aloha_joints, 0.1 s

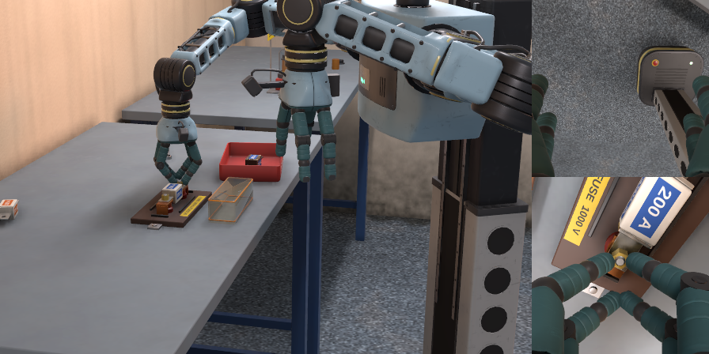R joints 98 55 -114 104 90 -71 46, 464 -247 902, 0 0 -100, 100 5 0, 8, tips 18 -12 130, 19 12 130, -19 6 129, -19 -6 128. L joints 104 86 -81 121 -77 109 -53, 362 358 1106, 0 0 -100, 0 -100 0, 112, tips 19 66 131, 19 -66 131, -19 -66 131, -19 66 131. Torso joints 719. Base. Camera 713 1545 1466, -23 -93 -30, -97 24 0
[1.814, 1.503, -1.415, 2.106, -1.346, 1.902, -0.929, 1.00, 0.019, 0.066, 0.131, 0.019, -0.066, 0.131, -0.019, -0.066, 0.131, -0.019, 0.066, 0.131, 1.706, 0.954, -1.993, 1.822, 1.567, -1.247, 0.803, 0.07, 0.018, -0.012, 0.130, 0.019, 0.012, 0.130, -0.019, 0.006, 0.129, -0.019, -0.006, 0.128, 0.719, 0.000, 0.000, 0.000]

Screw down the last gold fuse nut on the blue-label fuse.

[1.814, 1.503, -1.415, 2.105, -1.346, 1.903, -0.930, 1.00, 0.019, 0.066, 0.131, 0.019, -0.066, 0.131, -0.019, -0.066, 0.131, -0.019, 0.066, 0.131, 1.709, 0.973, -1.994, 1.878, 1.550, -1.253, 1.535, 0.00, 0.019, -0.002, 0.127, 0.019, -0.003, 0.124, -0.019, -0.003, 0.124, -0.019, 0.003, 0.124, 0.718, 0.000, 0.000, 0.000]
